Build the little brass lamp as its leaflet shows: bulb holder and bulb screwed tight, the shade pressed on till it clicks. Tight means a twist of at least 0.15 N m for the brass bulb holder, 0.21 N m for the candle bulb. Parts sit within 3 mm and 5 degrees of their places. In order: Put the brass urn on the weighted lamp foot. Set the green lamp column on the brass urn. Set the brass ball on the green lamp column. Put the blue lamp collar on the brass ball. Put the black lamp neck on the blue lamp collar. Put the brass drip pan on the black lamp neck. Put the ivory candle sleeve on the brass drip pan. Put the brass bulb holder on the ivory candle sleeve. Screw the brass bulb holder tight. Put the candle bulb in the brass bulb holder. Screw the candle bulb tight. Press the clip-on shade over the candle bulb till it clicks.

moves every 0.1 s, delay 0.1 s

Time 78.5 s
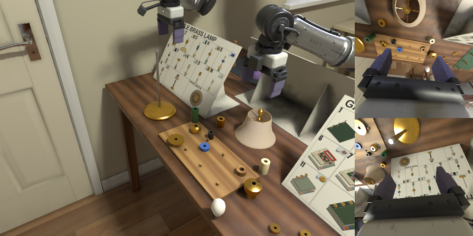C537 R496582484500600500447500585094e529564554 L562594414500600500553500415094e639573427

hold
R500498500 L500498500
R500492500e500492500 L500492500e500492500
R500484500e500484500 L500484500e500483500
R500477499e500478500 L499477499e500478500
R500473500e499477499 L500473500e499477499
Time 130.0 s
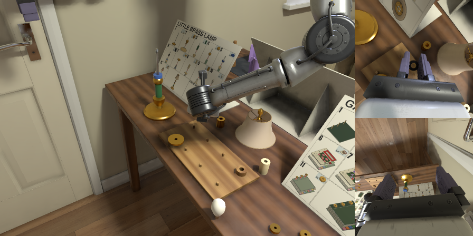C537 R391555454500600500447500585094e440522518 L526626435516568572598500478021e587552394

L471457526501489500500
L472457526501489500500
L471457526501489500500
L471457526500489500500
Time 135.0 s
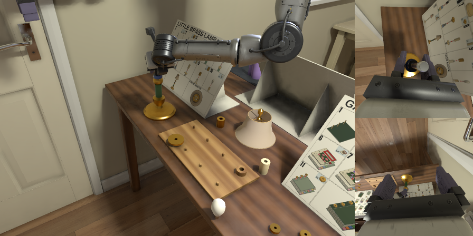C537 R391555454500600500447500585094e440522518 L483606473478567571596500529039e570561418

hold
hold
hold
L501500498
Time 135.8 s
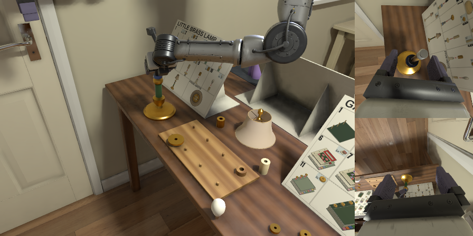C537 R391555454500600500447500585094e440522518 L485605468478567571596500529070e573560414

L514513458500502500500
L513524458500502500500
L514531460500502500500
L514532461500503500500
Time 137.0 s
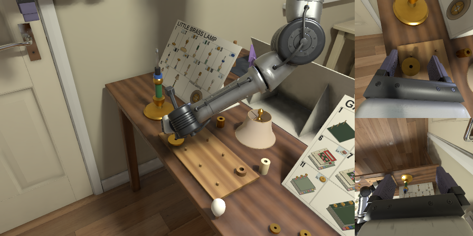C537 R391555454500600500447500585094e440522518 L501636422484566573598500521070e571556400

L500506499
L500503500
hold
hold
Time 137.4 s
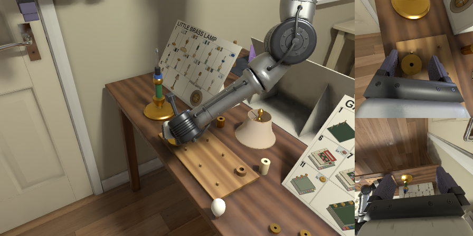C537 R391555454500600500447500585094e440522518 L501640422485567573598500520070e568556401

hold
L500507500500500500496
L500514500
L499516500
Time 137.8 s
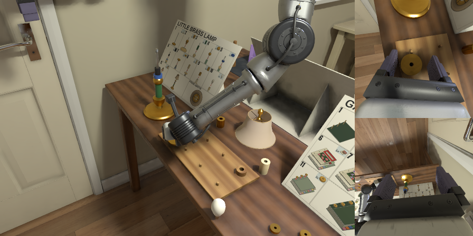C537 R391555454500600500447500585094e440522518 L501642422485567573598500520070e568556402

L499513500
L500508500
hold
hold
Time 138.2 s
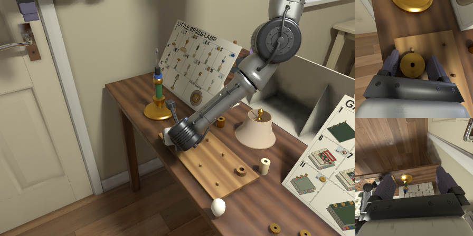C537 R391555454500600500447500585094e440522518 L501647422485567573598500520066e561556405

L500500499
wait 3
L500500500500500500484
hold
hold
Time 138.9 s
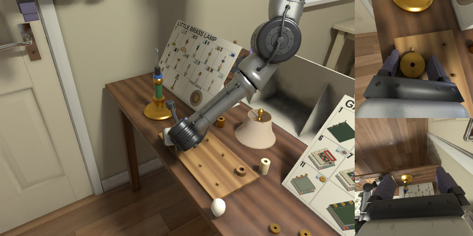C537 R391555454500600500447500585094e440522518 L501647422485567573598500520066e561556405

hold
hold
hold
L500493500
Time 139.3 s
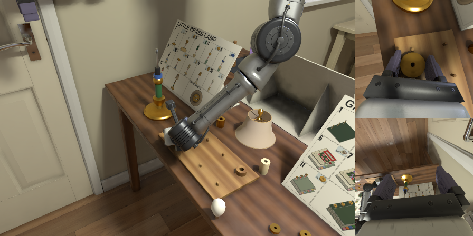C537 R391555454500600500447500585094e440522518 L501647422485567573598500520055e561556405

L500481500
L499469504500499500490
L497459511
L494454519501499500500e529496486
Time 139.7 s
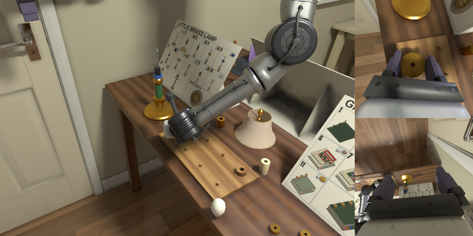C537 R391555454500600500447500585094e440522518 L500638423484567572598500521055e569556402

L492452524501499500500
L491452526501498500500
L490452528
L490452528501499500500
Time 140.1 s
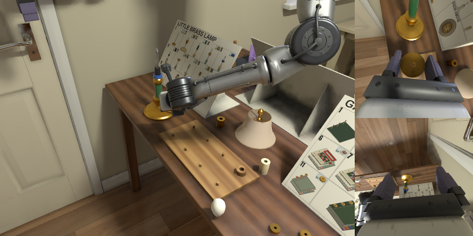C537 R391555454500600500447500585094e440522518 L497618432483567572597500523055e580555397

L490451527501499500500
L491452528500498500500
L491452528500498500500
L490452528
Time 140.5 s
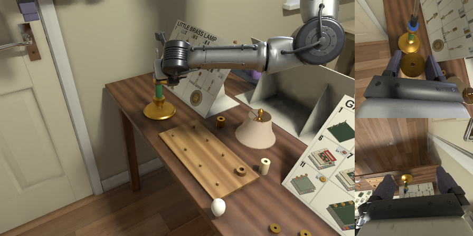C537 R391555454500600500447500585094e440522518 L493598444481567571597500525055e581554396

L490453528501499500500
L489460530501498500500
L489471532
L489483533
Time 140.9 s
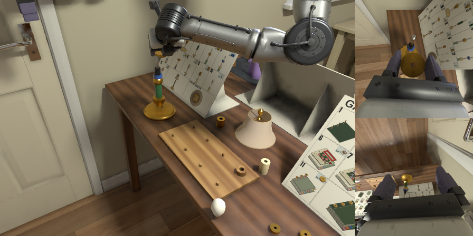C537 R391555454500600500447500585094e440522518 L489580456480567571596500528055e577555399

L490492532500499500500
L490500529
L492505526
L494507518
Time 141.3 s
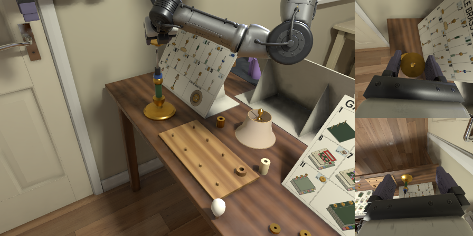C537 R391555454500600500447500585094e439522518 L485577469479567571596500529055e571558407

L497508509
L499507502
L500505499
L500503499
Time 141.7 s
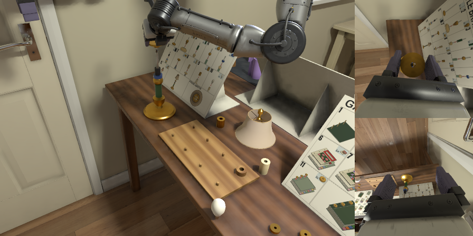C537 R391555454500600500447500585094e440522518 L483580472479567571596500529055e569559411

L500502500
hold
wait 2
L500500500500500500506
L500502500
